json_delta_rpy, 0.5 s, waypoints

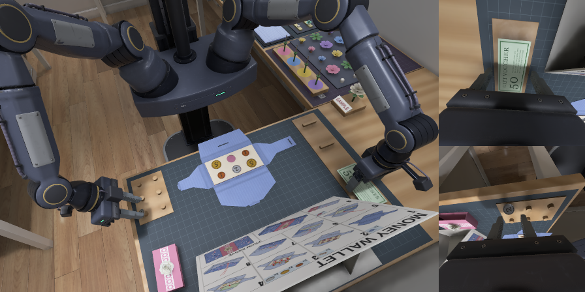R 468 -310 46, 8 53 -84, -100 8 -4, 38. L 649 302 40, 0 0 -100, -2 -100 0, 85. Base. Camera 799 -152 694, -54 16 -82, 38 92 -7

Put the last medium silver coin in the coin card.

{"right": {"position": {"x": 5.0, "y": -12.7, "z": -18.6}, "rotation": {"roll": 2.2, "pitch": 2.2, "yaw": -8.7}}, "left": {"position": {"x": 0.1, "y": -0.1, "z": 0.0}}, "base": {"forward": -0.1, "left": -0.3, "turn_left": 0.0}}
